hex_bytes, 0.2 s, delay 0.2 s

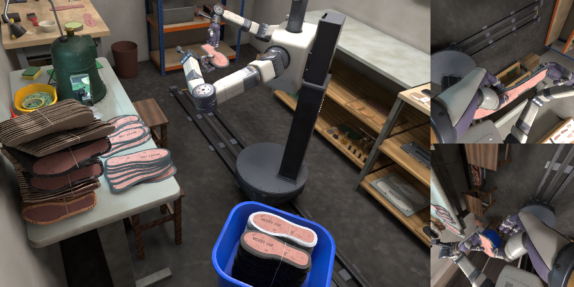R 18 794 1822, -3 -2 -100, -14 99 -1, 47, tips 15 16 125, 21 78 126, 5 78 125, -13 78 121, -28 80 109. L 34 803 1635, 68 -13 72, 5 -98 -22, 0, tips 15 -39 124, 20 -54 126, 4 -52 125, -13 -49 121, -28 -50 109. Base. Camera 1706, 4 65 76, 100 -6 0

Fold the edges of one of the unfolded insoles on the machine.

80080080080080080083780080080080080080080080080080080080080080080087083065F88CA7C842FFE800800800800800800800800800800800800800800800800800800
